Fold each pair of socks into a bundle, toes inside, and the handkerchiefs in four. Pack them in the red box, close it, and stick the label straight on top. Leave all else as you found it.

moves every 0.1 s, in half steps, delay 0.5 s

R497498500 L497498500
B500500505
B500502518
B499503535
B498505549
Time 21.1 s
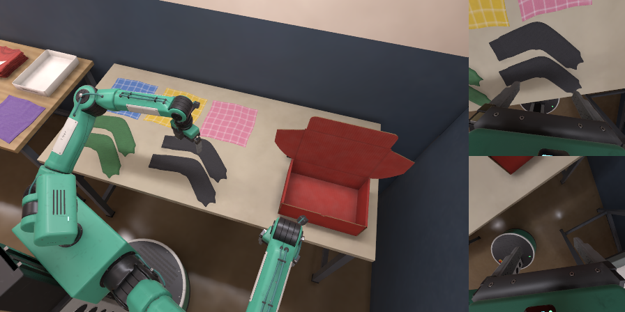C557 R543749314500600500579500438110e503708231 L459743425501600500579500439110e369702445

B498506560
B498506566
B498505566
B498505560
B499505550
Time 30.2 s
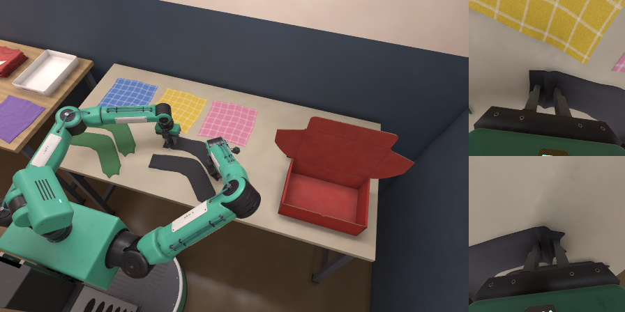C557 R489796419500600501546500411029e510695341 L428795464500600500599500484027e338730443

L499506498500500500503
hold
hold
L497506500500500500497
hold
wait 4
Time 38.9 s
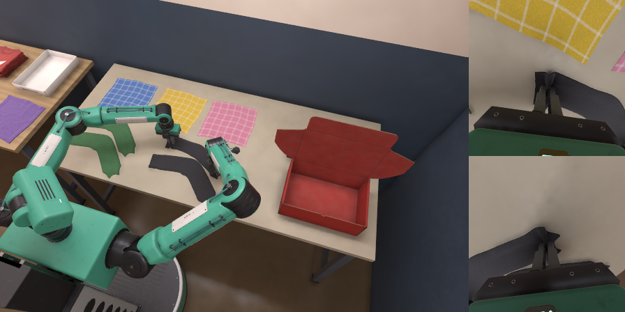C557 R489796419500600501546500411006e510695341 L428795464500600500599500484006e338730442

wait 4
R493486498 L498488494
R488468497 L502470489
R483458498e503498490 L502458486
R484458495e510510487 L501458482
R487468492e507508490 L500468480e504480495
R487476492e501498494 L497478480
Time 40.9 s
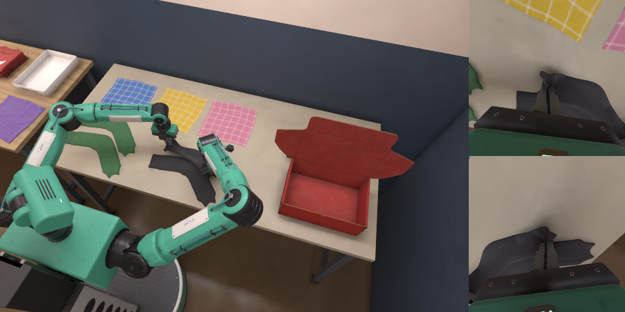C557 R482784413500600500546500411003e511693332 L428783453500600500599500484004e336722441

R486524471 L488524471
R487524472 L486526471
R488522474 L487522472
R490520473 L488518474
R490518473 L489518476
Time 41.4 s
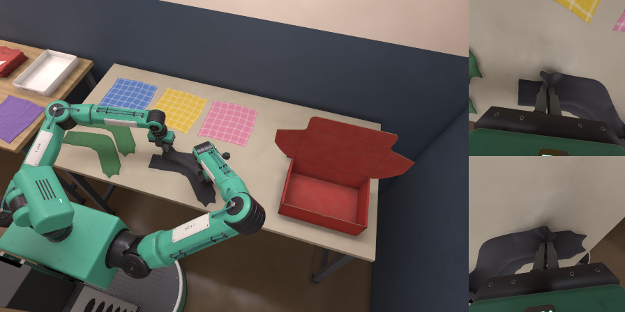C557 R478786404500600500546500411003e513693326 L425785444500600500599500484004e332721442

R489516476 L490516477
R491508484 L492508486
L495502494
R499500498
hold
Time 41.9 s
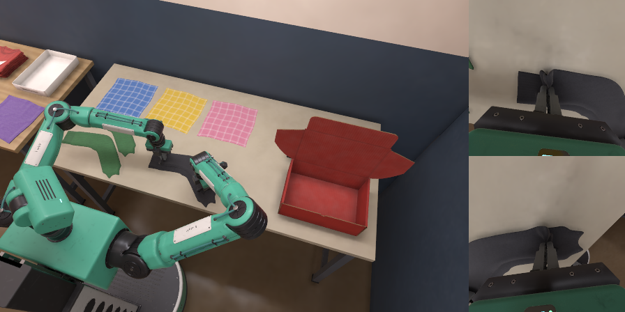C557 R475793397500600500546500411003e514695324 L422792437500600500599500484004e331723443

R499498498
hold
hold
R498498497
hold
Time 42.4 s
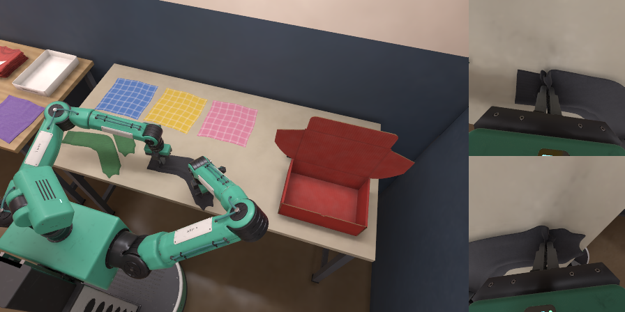C557 R474795394500600500546500411003e515696323 L421794434500600500599500484004e330723443

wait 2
R496482498 L497484500
R496466498 L497470500
R496462495 L498462497e499480496
R495466494 L498466497e501480494
R495472494 L498472497
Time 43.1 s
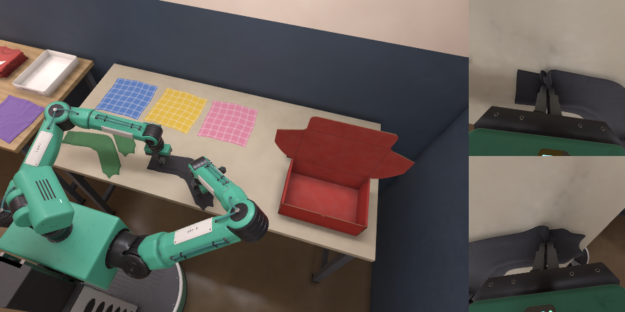C557 R474795393500600500546500411003e515696323 L421794434500600500599500484004e330723443

R492476493 L496476495
R490476487 L494476489
R488478481 L494480485
R489484478 L494484482
R490490480 L495490484
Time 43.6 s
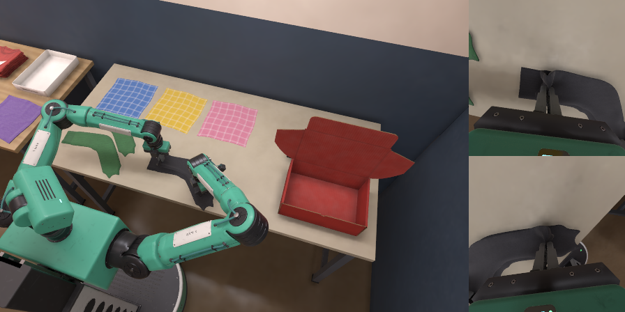C557 R473788393499600500546500411003e514694319 L421788434500600500599500484004e330720442

R493502488499500498500 L497502492
R498514497 L497514500
R500526503 L497526502
R500532503e509514518 L497532502
R500532500 L497532500
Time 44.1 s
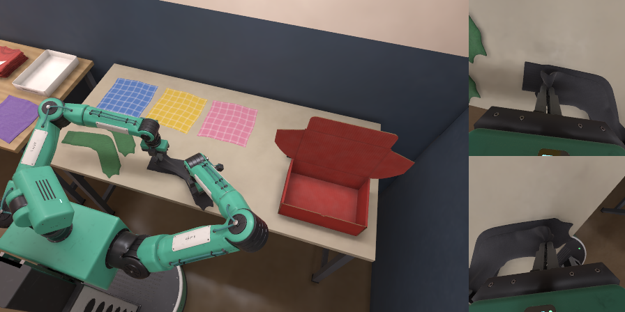C557 R471783389500600500546500411003e514693314 L420782431500600500599500484004e329717442

R499528498 L497528500
R499528498 L497528500
R499526498 L496526501
R500516500 L498516501
hold
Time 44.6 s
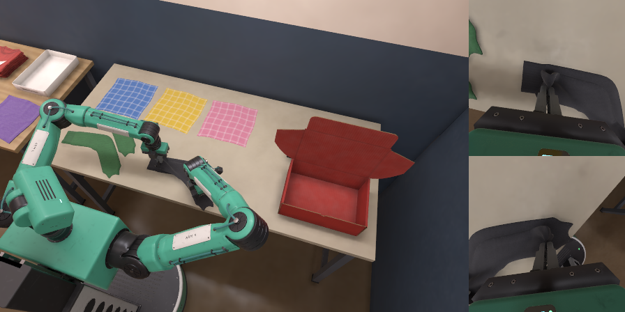C557 R471788388500600499546499411003e515694316 L420787431500600500599500484004e329719442

hold
hold
hold
R497502500 L497502500e504498499
R497504500500500500510 L497506500500500500510
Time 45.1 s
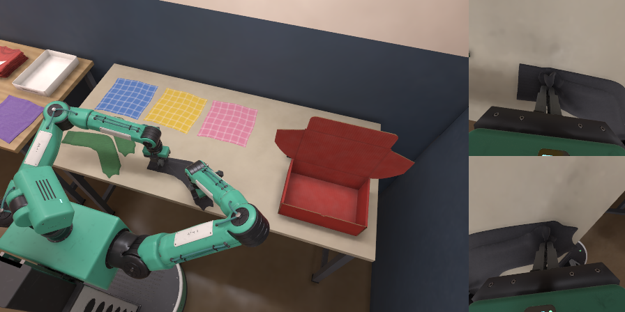C557 R471795388500600499546499411003e516696320 L420794431500600500599500484004e329723443

R499502496500500500506 L494504499500500500505
R501500492502500499508 L490504500500500500509
R503500490 L488502501
R503500490500500500510 L487502500500500500510
R503500490 L487504500
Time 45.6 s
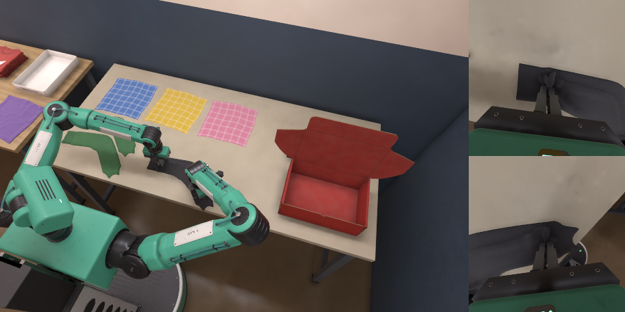C557 R471795388500600500546500411003e516696320 L420794431500600500599500484004e330723443

R503500490500500500507 L488502501500500500508
R503500490 L488502501
R503500490500500500508 L488502501498500501508
R503500490 L487502502
R503500490499500498508 L488502501500500500508
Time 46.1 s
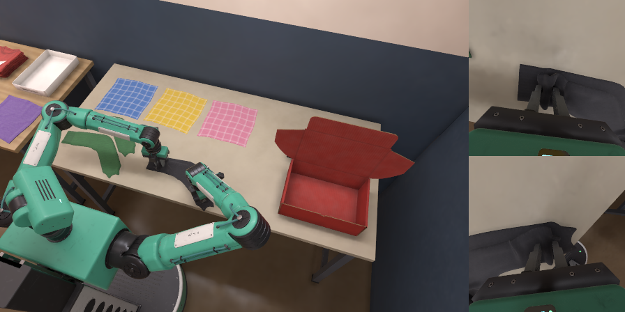C557 R472796387500600500546500411024e516697318 L418795431500600500599500484024e328723444

R503500490 L487502500
R501500492 L487502500
R500500493
hold
hold
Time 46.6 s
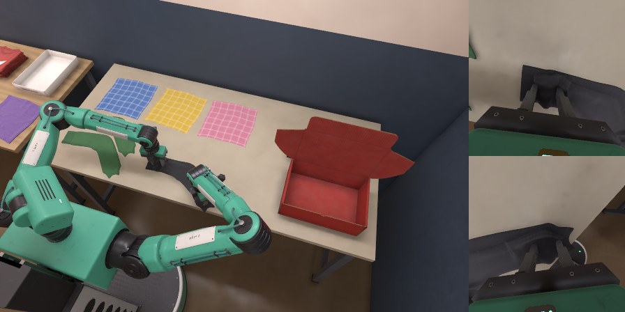C557 R473796385500600501546501411046e517698315 L416795432500600500599500484047e326723444

hold
R500502497 L493482500
R499502498500502500494 L487464502501500502497
R497502500 L476464508501502502500
R497502502500500500490 L467472510500504500500e467484500
R495502504498500501490 L460476513
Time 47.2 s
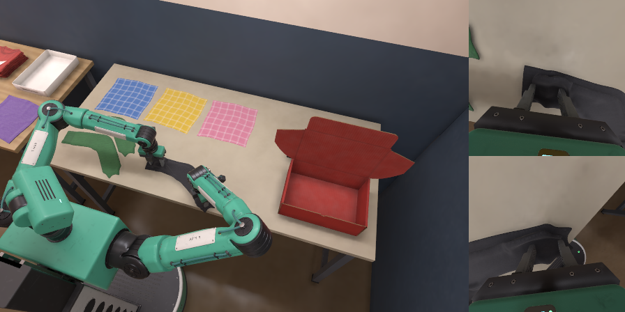C557 R474796384500600500546500411047e518699313 L415795432501600500599499483047e324723444

R494502505498500501490 L458478514500504500500
R494502505500500500490 L460478513
R495502506500500500490 L460478513500504500500
R495502504499500498490 L460478513500504500500
R495502504499500498490 L458478511500504500497
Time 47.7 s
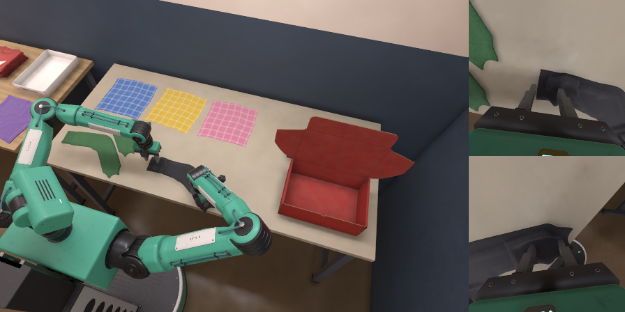C557 R474796384500600501546500411046e518699313 L409788434500600500598500482044e319719444

R495502506500500500500 L460476513500504500497
R495502506500500500493 L460476513498504501500e462490493
R495502506 L460478513498504501500
R495502506500500500495 L460478513500504500500
R494502505501500502495 L460478513500504500500
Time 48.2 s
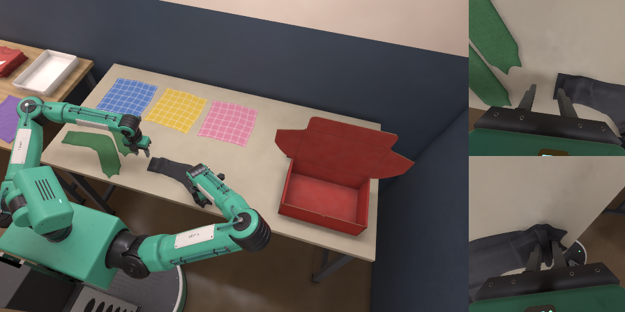C557 R473796386500600500546500411017e517698316 L399782437500600500598500478042e308717444

R495502504 L461480512500504500500
R497502502500500500500 L475486506
hold
hold
hold
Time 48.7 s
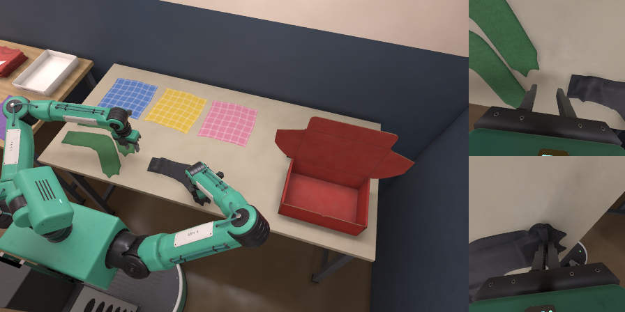C557 R472796388500600500546500411006e516697319 L388776441500600500597500474041e296715442

hold
hold
hold
hold
hold
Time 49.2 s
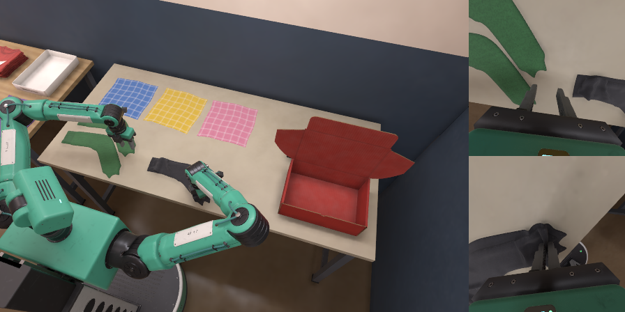C557 R471796388500600500546500411006e516696320 L384774442500600500596500473041e291715441

R491488504500496500500
R483474510500494500500
R481466514500492500500
R481464514500490500500
R479466516500490500500
R479468516500490500500
R478468517500490500500
R476468518500490500500
R476470518500490500500
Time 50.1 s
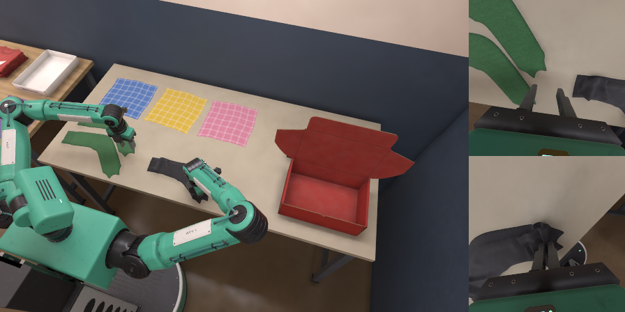C557 R469792391500600500549500413006e514694321 L384774443500600500596500473041e291715441

R476472518500490500500
R474472519500488500500
R476470521500486500500
R474470522500488500500e489492526
R471474522500488500500e497506530
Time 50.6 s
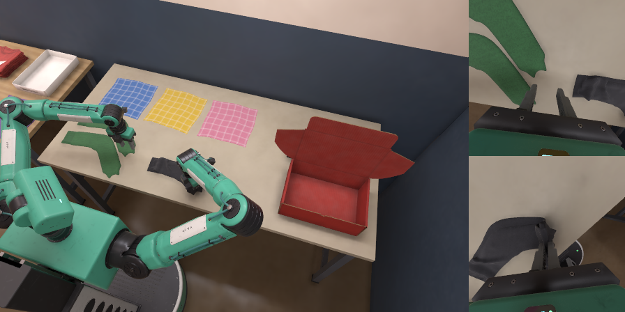C557 R463783395500600500557500418006e510689325 L384774442500600500596500473041e291715441

R471480522500486500500e502514533
R474486522500486500500e500510533
R474496522501488502500e499514538
R473506520500488500500e501522542
R474516522500488500500e496520545
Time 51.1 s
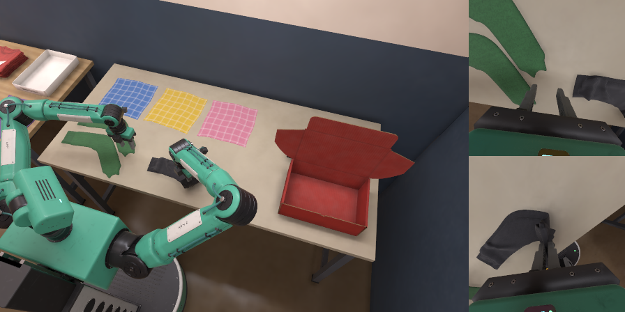C557 R457775401500600500566500425006e506685331 L384774442500600500596500473041e291715441

R474522522500486500500e491512544
R471524522503486500500
R471526522503488500490
R471530524500486500500
R468534527500484500500
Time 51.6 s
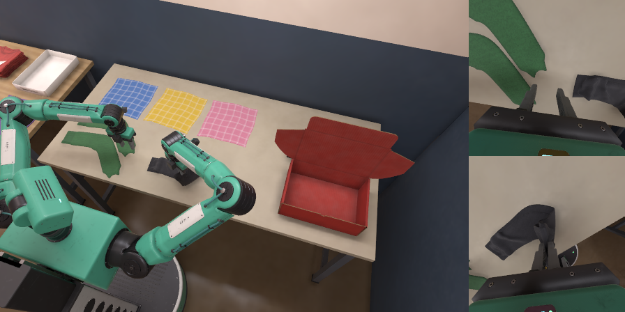C557 R450773408500600500574500433006e506689340 L384774442500600500596500473041e291715441

R466538528501484502500e486530555
R468536527501486502500e495544554
R474532522500488500500e503552548
R478528517502490499500e507556540
R482524513503490500500e508554531
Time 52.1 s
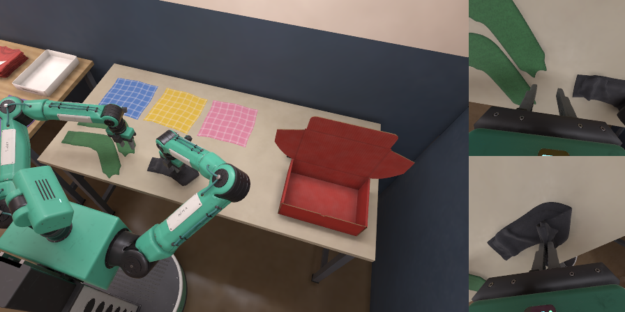C557 R443781414500600500582500443005e502691352 L384774442500600500596500473041e291715441

R486520511501492502500e508550527
R492512506500494500500e503532518
Re500514507
hold
R499498498
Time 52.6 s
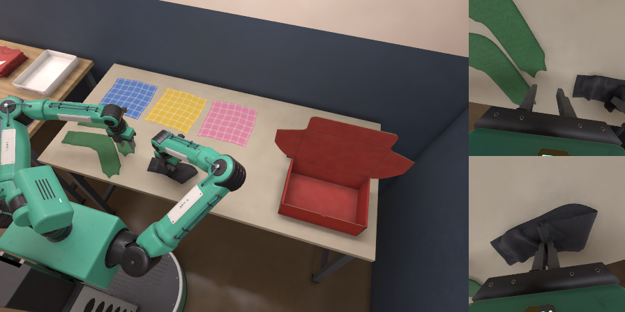C557 R435790421500600500588500453005e500702365 L384774443500600500596500473041e291715441

hold
R499500498500500500510
R499498498500500500508
R499498498500500500510
R499496498
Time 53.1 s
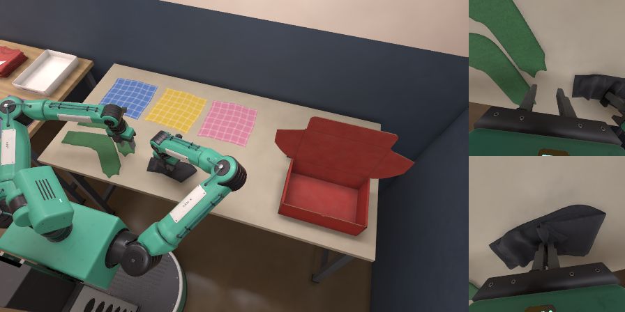C557 R433793423500600500590500457005e502708368 L384774442500600500596500473041e291715441

R499492498500500500505
R499482498
R499470498500500500504
R499458498
R502452499
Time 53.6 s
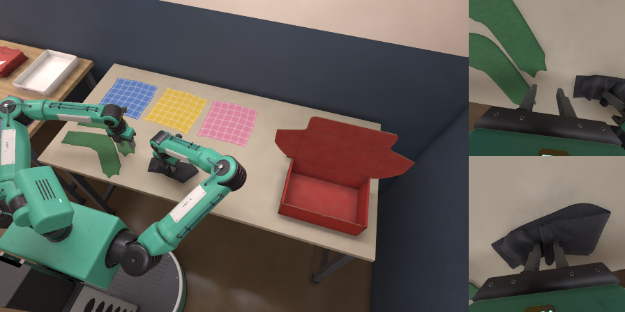C557 R433793423500600500590500457025e501708368 L384774443500600500596500473041e291715441

R503456498500502500500
R506462495500506500503e508494487
R514466492500508500500
R524468489500508500500
R532468486500508500500
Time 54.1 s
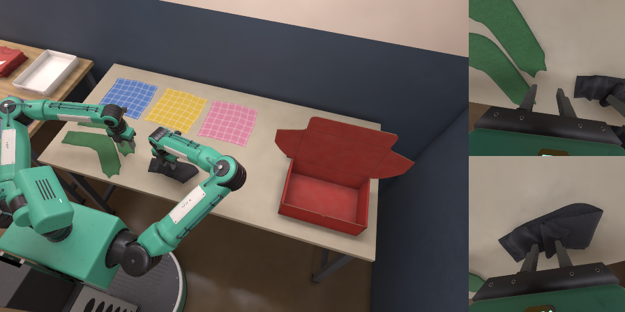C557 R433786423500600500590500456035e501705366 L384774442500600500596500473041e291715441

R541468484500508500503
R548470481500508500500
R556472478500508500500
R564474475500508500500e533512448
R568474474500508500504e534518445
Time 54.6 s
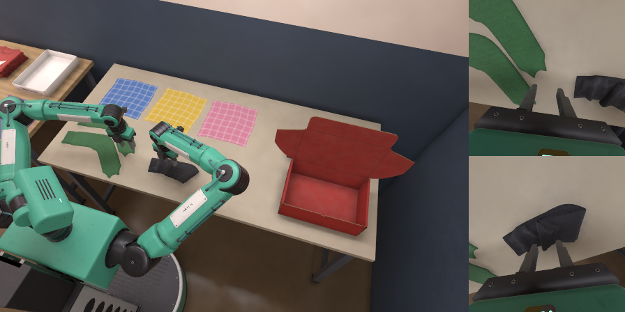C557 R437776422500600500587500451038e503702361 L384774443500600500596500473041e291715441

R574478472499508498500e534520442
R580478470499508498500e533522438
R586480468502506499500e531524432
R586484468502506499500e528528434
R559490478499506498500
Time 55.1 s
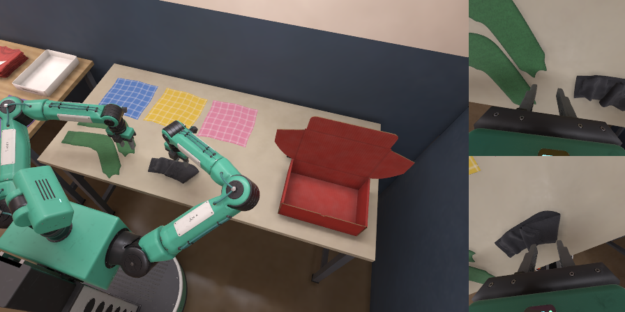C557 R452769416499600500583501445045e511702347 L384774442500600500596500473041e291715441

hold
hold
R494498499
hold
hold
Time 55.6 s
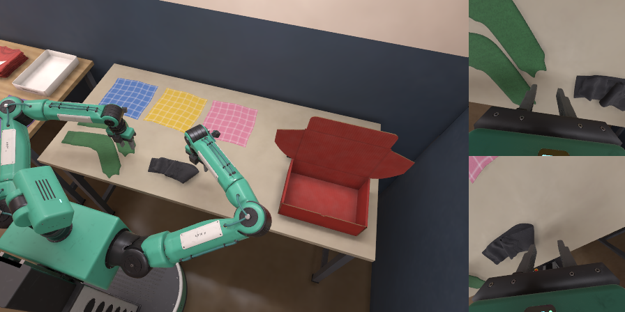C557 R475764408499600501579501439045e520708328 L384774442500600500596500473041e291715441

R457502512499490498500 L465494524
R416508525500478497500 L434492549500498500500
R396512531499474496500e465472584 L417492562500496500500e432508483
R403514528500476497497e462480583 L422492559500496500503e438506481
R411516524499476498500e460482580 L428490554
